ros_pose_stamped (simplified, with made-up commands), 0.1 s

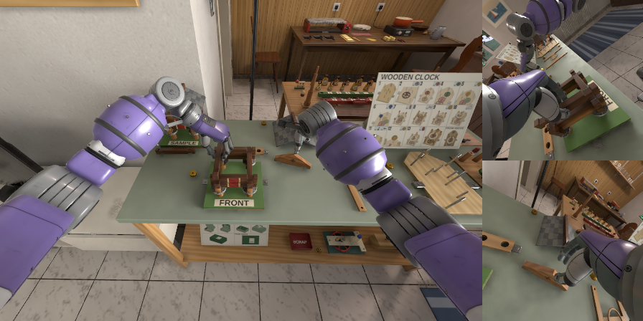R 629 -207 96, 0 0 -100, 95 -32 0, 28, tips 15 26 124, 23 68 125, 6 68 125, -10 40 66. L 536 70 147, 1 -3 -100, 4 100 -2, 11, tips 15 -33 124, 24 -59 125, 7 -59 125, -10 -43 56. Base. Head 0 48. Camera 149 0 552, 67 0 -74, 0 -100 0
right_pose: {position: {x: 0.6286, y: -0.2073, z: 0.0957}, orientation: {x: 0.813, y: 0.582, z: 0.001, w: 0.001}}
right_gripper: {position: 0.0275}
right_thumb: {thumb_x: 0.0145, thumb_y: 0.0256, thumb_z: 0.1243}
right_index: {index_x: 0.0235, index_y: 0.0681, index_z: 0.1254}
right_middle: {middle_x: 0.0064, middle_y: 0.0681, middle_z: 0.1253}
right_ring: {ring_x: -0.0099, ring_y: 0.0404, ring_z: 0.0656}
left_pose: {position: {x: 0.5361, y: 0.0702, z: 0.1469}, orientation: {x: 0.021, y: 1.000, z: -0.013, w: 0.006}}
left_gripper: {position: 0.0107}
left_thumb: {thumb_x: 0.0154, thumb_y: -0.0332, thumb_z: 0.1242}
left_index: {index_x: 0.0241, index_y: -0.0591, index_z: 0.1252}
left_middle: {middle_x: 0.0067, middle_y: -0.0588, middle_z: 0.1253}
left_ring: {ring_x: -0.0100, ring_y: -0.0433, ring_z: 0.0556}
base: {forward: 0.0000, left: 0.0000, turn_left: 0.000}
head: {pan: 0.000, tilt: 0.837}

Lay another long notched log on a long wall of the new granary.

right_pose: {position: {x: 0.6287, y: -0.2073, z: 0.0957}, orientation: {x: 0.813, y: 0.582, z: 0.001, w: 0.001}}
right_thumb: {thumb_x: 0.0147, thumb_y: 0.0256, thumb_z: 0.1243}
right_ring: {ring_x: -0.0099, ring_y: 0.0407, ring_z: 0.0652}
left_pose: {position: {x: 0.5365, y: 0.0701, z: 0.1403}, orientation: {x: 0.017, y: 1.000, z: -0.013, w: 0.006}}
left_gripper: {position: 0.0000}
left_thumb: {thumb_x: 0.0165, thumb_y: -0.0516, thumb_z: 0.1180}
left_index: {index_x: 0.0217, index_y: -0.0511, index_z: 0.1225}
left_middle: {middle_x: 0.0058, middle_y: -0.0480, middle_z: 0.1204}
left_ring: {ring_x: -0.0099, ring_y: -0.0434, ring_z: 0.0557}
